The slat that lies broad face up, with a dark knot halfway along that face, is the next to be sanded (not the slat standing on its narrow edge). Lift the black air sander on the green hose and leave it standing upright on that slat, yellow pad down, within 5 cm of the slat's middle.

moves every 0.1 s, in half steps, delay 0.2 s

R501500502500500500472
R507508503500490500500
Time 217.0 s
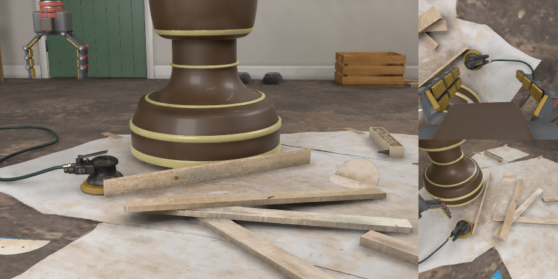C515 R397551598499600500400499510132e418382620

R518520506499476498500
R531536509499466498500
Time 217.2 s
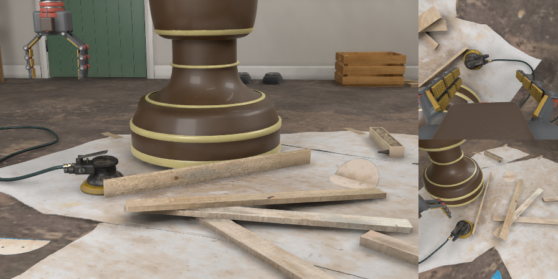C515 R398552599500600500400500505131e418383619

R541548510499462498500
R547558511501460497500
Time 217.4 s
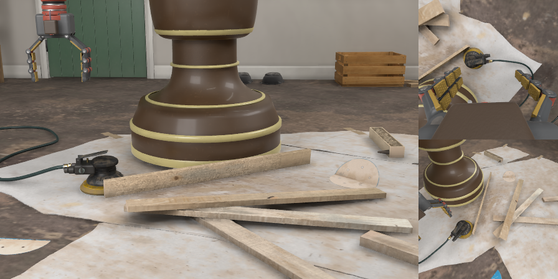C515 R401556599500600500400500492118e418385619

R547562511501460497500
R542562512500460496500
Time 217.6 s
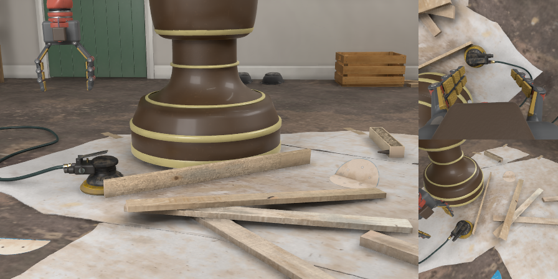C515 R406562600501600501403501478104e420391617

R541562513500460496500
R540564511501460497500
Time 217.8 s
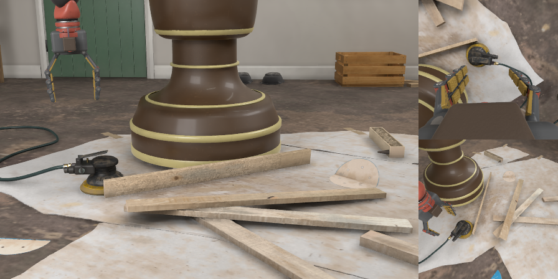C515 R409567601502600501406503467104e421396616

R537566510501460497500
R532568511501460497500
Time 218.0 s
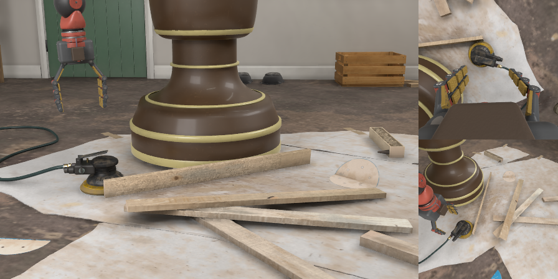C515 R414575602503600503413504450104e423403615

R530570510499460498500
R528568507499460498500
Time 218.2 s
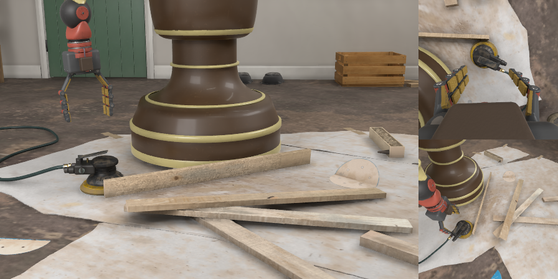C515 R417583603504600504421506438104e425410614

R526564508499462498500
R518554506498462501500
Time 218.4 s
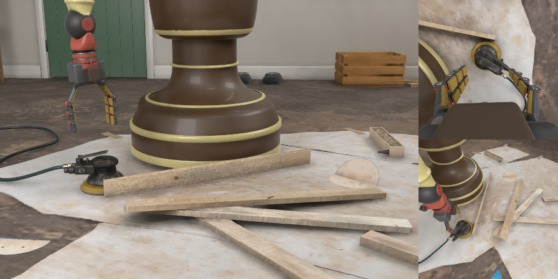C515 R420590604505600505431506428104e427417614

R512542504498464501500
R508524502498474501500
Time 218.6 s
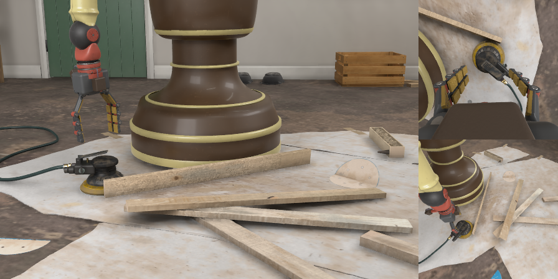C515 R421595605504600505442506419104e429423614

R503510501
hold
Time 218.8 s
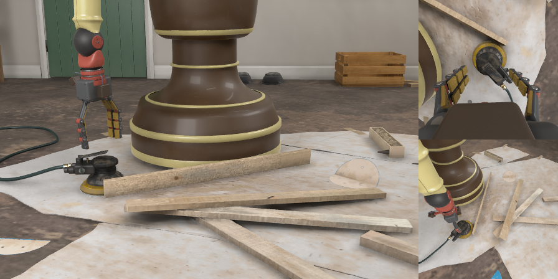C515 R422597605503600505449506414104e430426614

hold
R502504499
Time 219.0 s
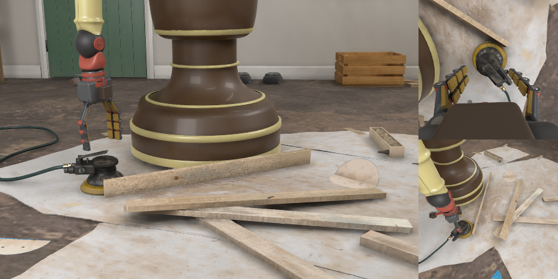C515 R422597605503600505449506414104e430426614

R504522500
R508544502
R508560505498498501500
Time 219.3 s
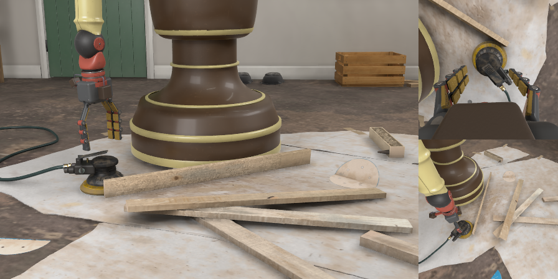C515 R422598604503600505448506414104e430427614

R506562501495498503500
R503554501495500503500
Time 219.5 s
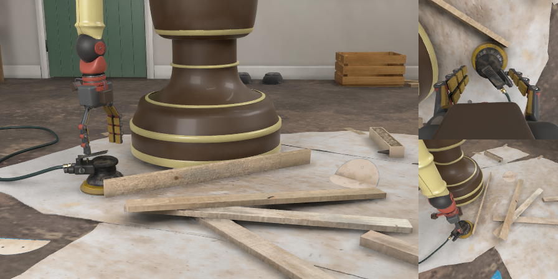C515 R423605605503600505449506414104e432434616

R503542501
R500528500497500502500
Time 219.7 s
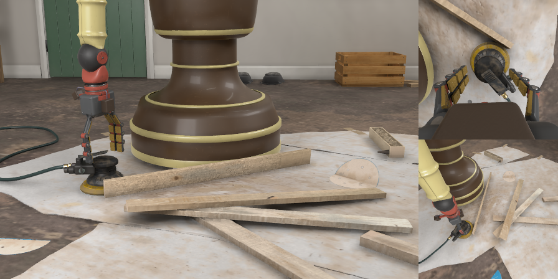C515 R424611605502600503449504414104e434440617

R501516502497500502500
R500506500497500502500
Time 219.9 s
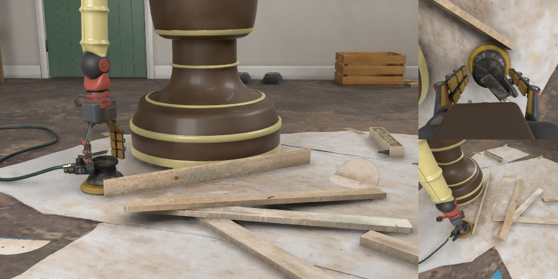C515 R424613605502600503449503414104e434443618

R500502500
hold
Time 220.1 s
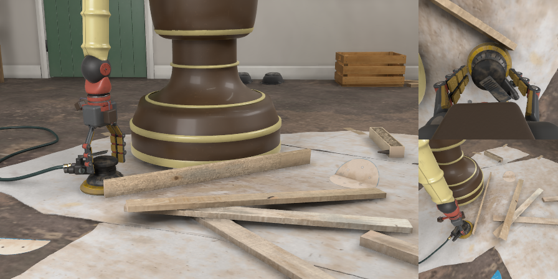C515 R424615605501600502449502414104e435444619

R501500502500500500460
R500500500500500500460
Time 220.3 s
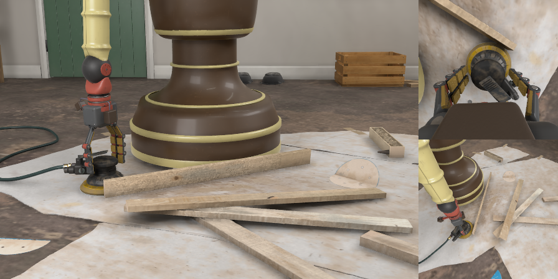C515 R424615605501600501449502414104e435444619

R500500500500500500460
hold
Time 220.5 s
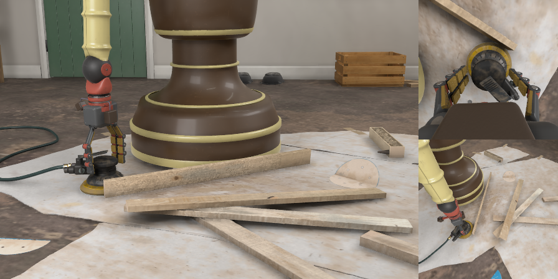C515 R424615605501600502449502414104e435444619

hold
R500502500500500500460
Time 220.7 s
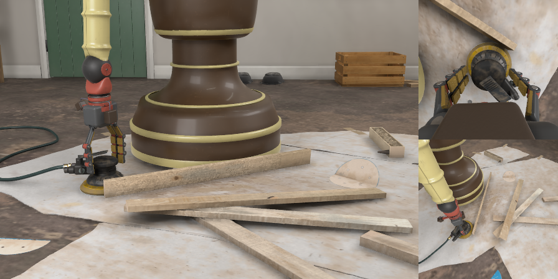C515 R424615605501600502449502414104e435444619

R500502500500500500465
R500500500
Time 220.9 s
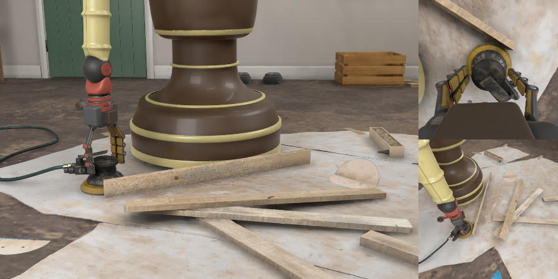C515 R424615605501600502449502414089e435444619

hold
hold
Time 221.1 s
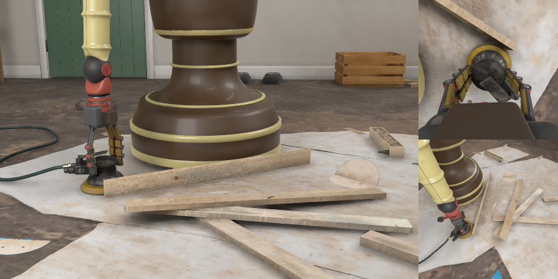C515 R423615605500600502449502414080e435444619

hold
hold
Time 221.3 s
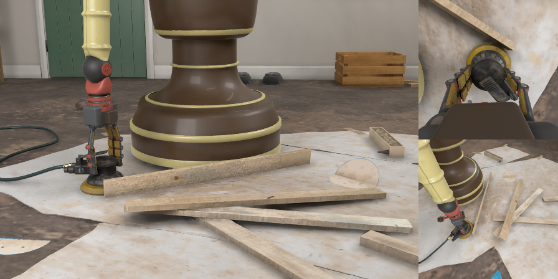C515 R424615605500600501449501414078e435444619

hold
hold
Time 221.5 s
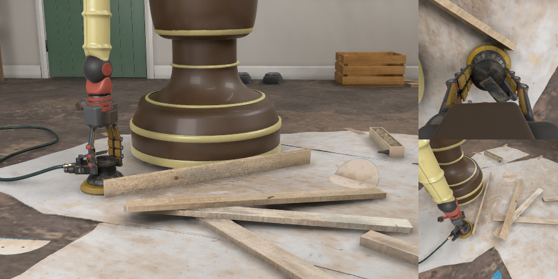C515 R424615605500600501449501414078e435444619

R493500511503500501500
R489496521
R489480523506500499500
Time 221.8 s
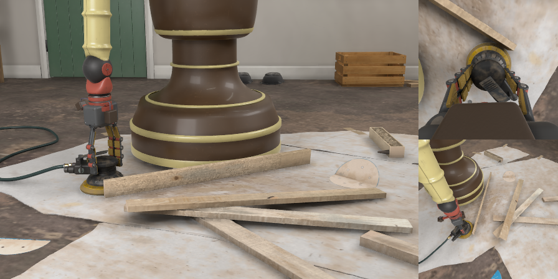C515 R424615605500600501449501414078e434443619

R492462514507500496500
R492434502505500497500
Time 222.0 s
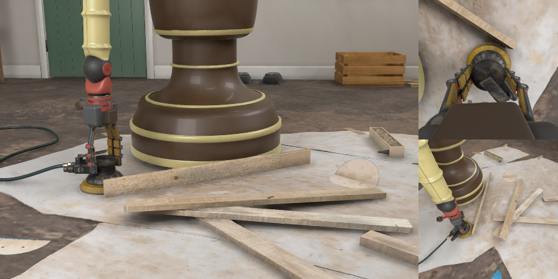C515 R423614609501600503449503414078e433442620

R499416498504500495500
R505396490504500495500
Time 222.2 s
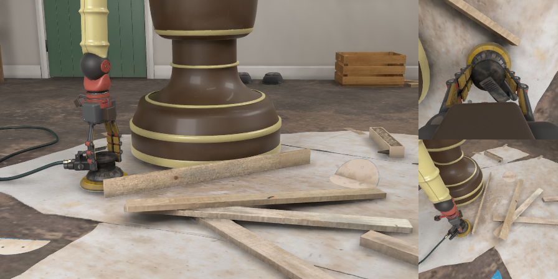C515 R422610609502600505449505414078e431437618

R515392482504502495500
R531400467e517410455
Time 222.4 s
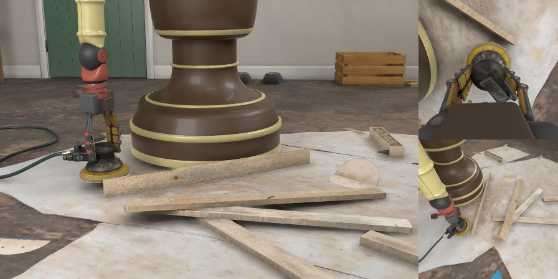C515 R422601609504600506449507414078e429427616

R550416455502504499500e538422444
R569436448503508501500
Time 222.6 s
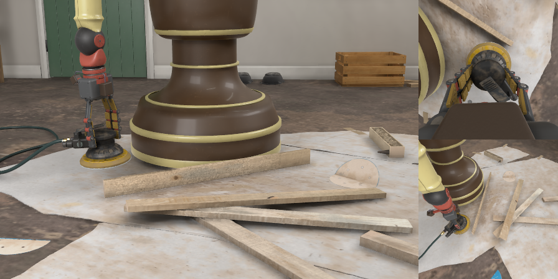C515 R424590607505600507448509415078e430416612

R581452445502510503500
R591466446502512503500
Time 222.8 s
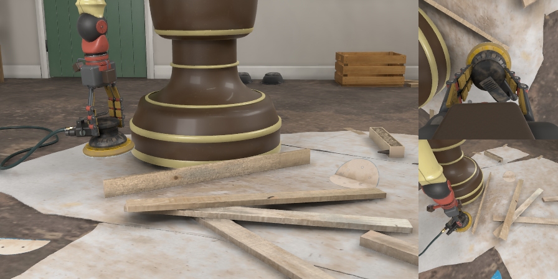C515 R432581601505600508446510416078e435409606

R595474449501512502500
R595478449499514503500
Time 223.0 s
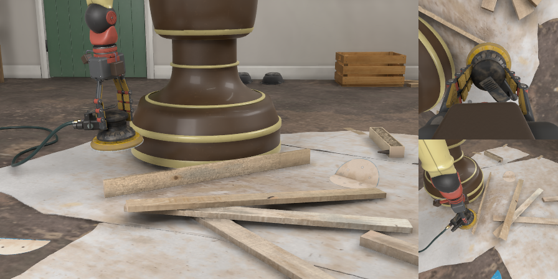C515 R441578595504600509442510419078e444406601

R597482452499516503500
R598486454499516506500
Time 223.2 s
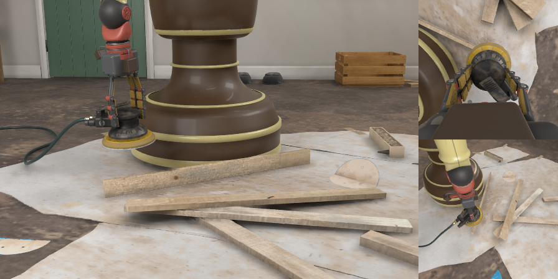C515 R451576590504600509438509422078e453404596

R599488455498516504500
R600490457498516504500
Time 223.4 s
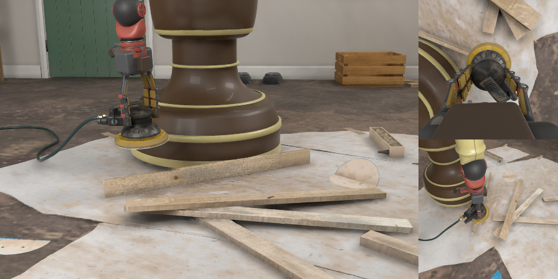C515 R458575587504600509435509425078e463403593

R601492459497518502500
R602496460497516502500
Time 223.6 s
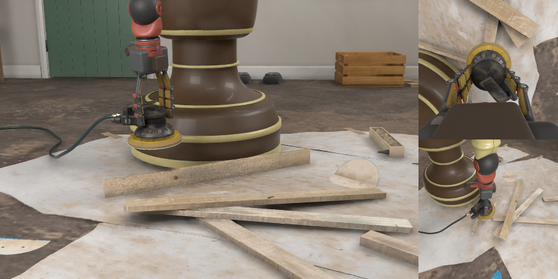C515 R471574581502600507429507430078e473402590

R605498464497516502500
R604498467495514503500
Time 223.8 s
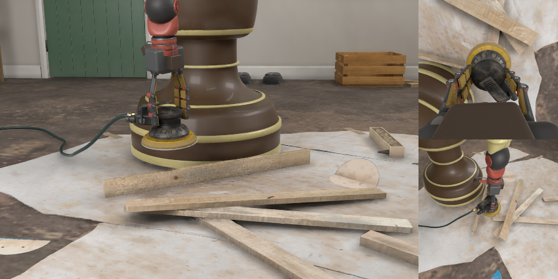C515 R479574578502600507426506434078e483402588

R605500468495514503500
R604504471495512503500
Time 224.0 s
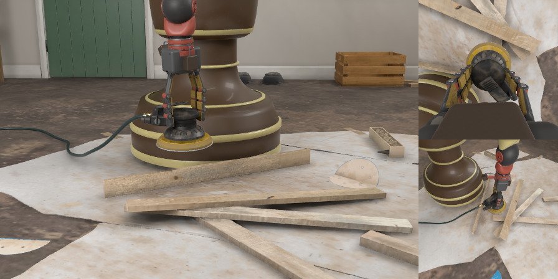C515 R493574574501600505421504439078e493403588

R604506471493508504500
R604512471490506504500
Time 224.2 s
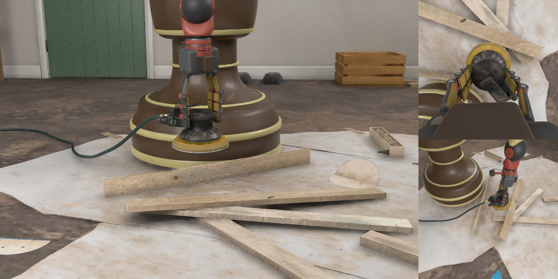C515 R501575572501600504419503442078e502404588

R602518470490504504500
R598528473490502504500
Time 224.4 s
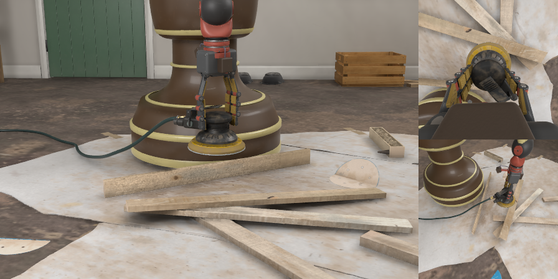C515 R512576569499600501417500444078e512406589

R591540472490500504500
R575562480
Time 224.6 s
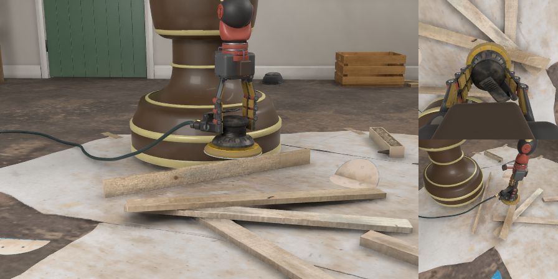C515 R522579566498600498416497445078e521410591

R555576483496500500500
R533576489
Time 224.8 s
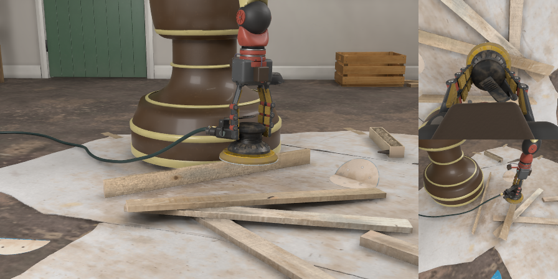C515 R531584563497600495417495445078e527417594

R517562494
R508542498
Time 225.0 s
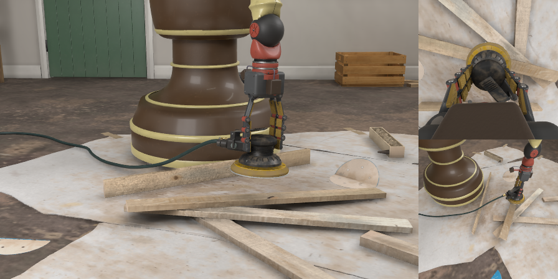C515 R536593561497600495416495445078e529427597

R502524499
R502508499
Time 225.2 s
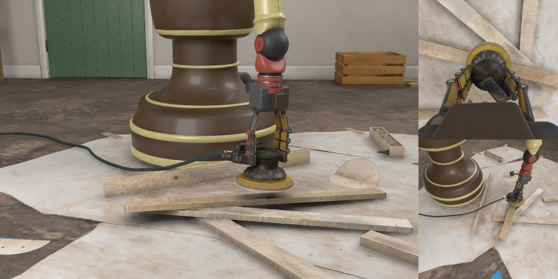C515 R538599561497600494416494445078e529434599

hold
hold
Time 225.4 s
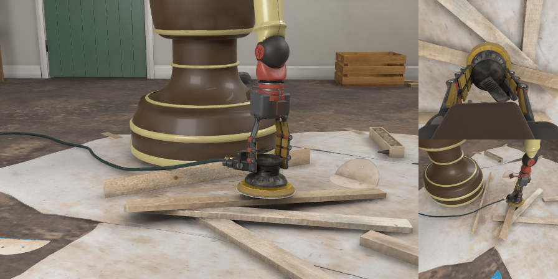C515 R538602561497600494416494445078e529435600

R498494501
hold
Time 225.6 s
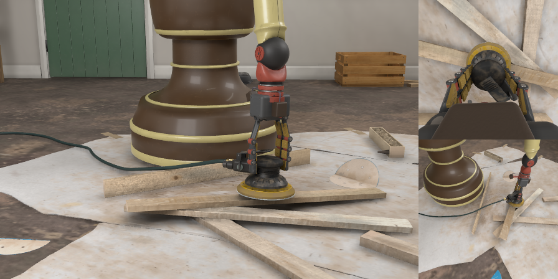C515 R538602561497600494416494445078e529435600

hold
R498506501
R498516501
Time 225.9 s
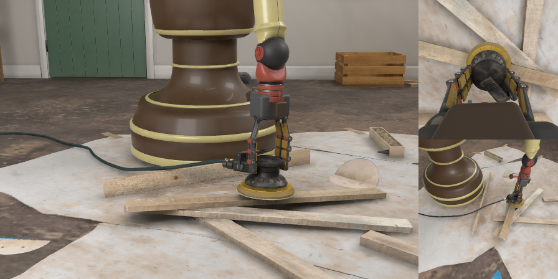C515 R538602561497600494416494445078e529435599

R499518503
R500510500
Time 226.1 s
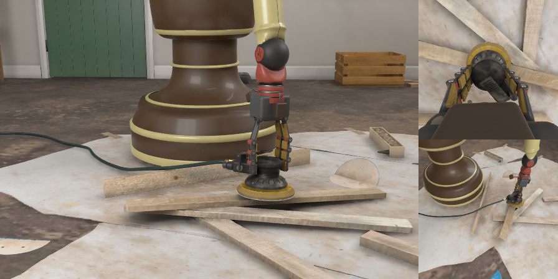C515 R538604561497600494416495445078e528438600

R502502499
R500502500
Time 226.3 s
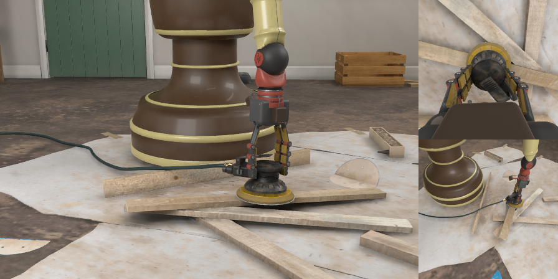C515 R538605561497600494416495445078e528439601

hold
hold
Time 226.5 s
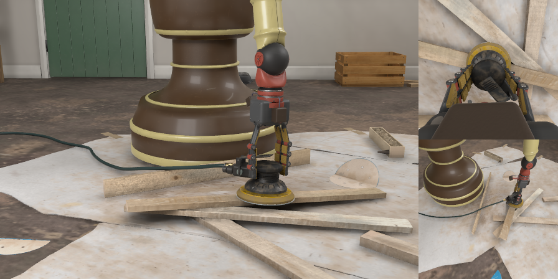C515 R538605561497600494416495445078e528440601

R501494502
hold
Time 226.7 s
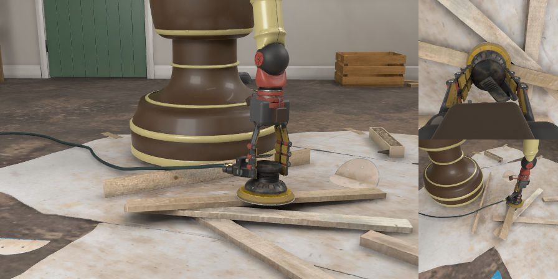C515 R538605561497600494416495445078e528440601

hold
R498496501
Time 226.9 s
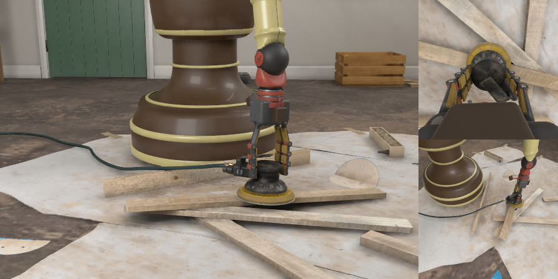C515 R538605561497600494416494445078e528439601

hold
R498500501500500500522
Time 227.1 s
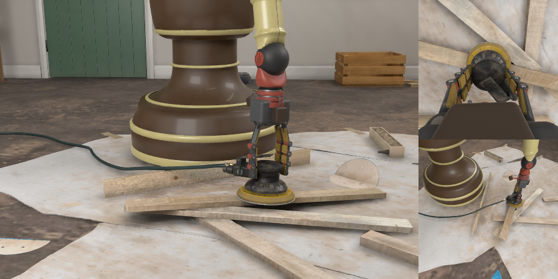C515 R538605561498600494416495445078e528439601

R500500500
hold
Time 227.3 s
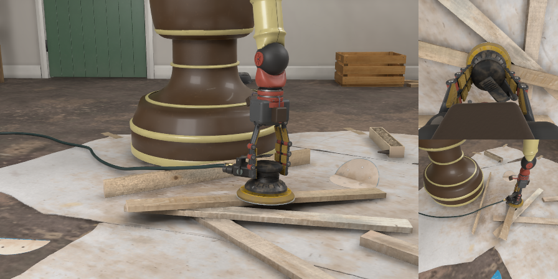C515 R538605561498600494416495445078e528439601

hold
hold
